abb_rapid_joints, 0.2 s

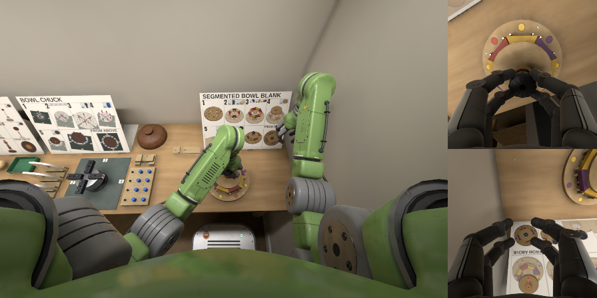R joints 9 -17 86 48 108 161 9, 483 -266 211, -1 0 -100, 0 100 0, 27, tips 18 -22 147, 18 21 147, -18 21 147, -18 -21 146. L joints -37 -35 86 54 132 132 -126, 372 -19 117, 0 0 -100, -41 -91 0, 20, tips 19 18 146, 18 -18 146, -18 -19 146, -18 20 146. Torso joints 757. Base. Head 0 60. Camera 100 -2 786, 49 0 -87, 0 -100 0
T_ROB_R: MoveAbsJ [9.3,-17.3,86.5,48.2,107.7,161.5,8.5], vmax, fine, tool0;
T_ROB_R: g_MoveTo 27.0;
T_ROB_R: Set_thumb [18.2,-21.5,146.8];
T_ROB_R: Set_index [18.4,21.5,146.7];
T_ROB_R: Set_middle [-18.4,21.5,146.5];
T_ROB_R: Set_ring [-18.4,-21.2,146.4];
T_ROB_L: MoveAbsJ [-36.5,-35.0,85.8,53.8,131.9,131.9,-125.9], vmax, fine, tool0;
T_ROB_L: g_MoveTo 20.2;
T_ROB_L: Set_thumb [19.0,18.3,145.6];
T_ROB_L: Set_index [18.4,-17.9,145.9];
T_ROB_L: Set_middle [-18.4,-18.7,146.0];
T_ROB_L: Set_ring [-18.4,19.6,146.1];
Set_torso [756.8];
Set_base [0.0,0.0,0.0];
Set_head [0.0,60.2];

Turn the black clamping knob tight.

T_ROB_R: MoveAbsJ [9.3,-17.4,86.4,48.3,107.7,161.5,8.6], vmax, fine, tool0;
T_ROB_R: Set_thumb [18.2,-21.4,146.8];
T_ROB_R: Set_index [18.4,21.4,146.7];
T_ROB_R: Set_middle [-18.4,21.8,146.6];
T_ROB_R: Set_ring [-18.4,-21.0,146.0];
T_ROB_L: MoveAbsJ [-36.6,-35.4,86.0,54.2,131.8,131.6,-126.2], vmax, fine, tool0;
T_ROB_L: g_MoveTo 4.8;
T_ROB_L: Set_thumb [18.1,3.2,139.6];
T_ROB_L: Set_index [19.4,5.1,135.9];
T_ROB_L: Set_middle [-17.4,4.3,136.0];
T_ROB_L: Set_ring [-17.4,-5.4,135.1];
Set_base [-0.1,0.0,0.0];
